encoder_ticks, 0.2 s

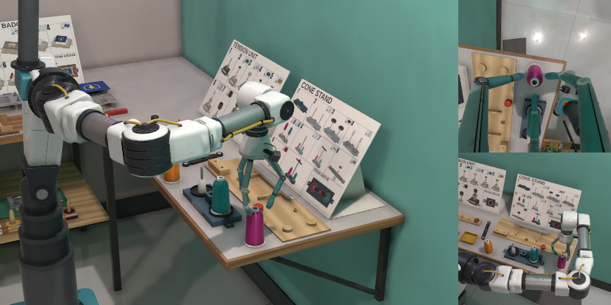R joints 111 77 -102 98 -87 92 39, 491 -418 114, 0 0 -100, -95 31 0, 55, tips 0 -34 199, 29 17 199, -29 17 200. Torso joints 265. Base. Camera -213 -1968 1037, 34 84 -41, 93 -38 0
3313,2925,887,3164,1060,3092,2488,55,0,-34,199,29,17,199,-29,17,200,265,0,0,2048

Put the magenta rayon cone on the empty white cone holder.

3276,2928,875,3169,1045,3045,2490,55,0,-34,199,30,17,199,-30,17,199,265,0,0,2048
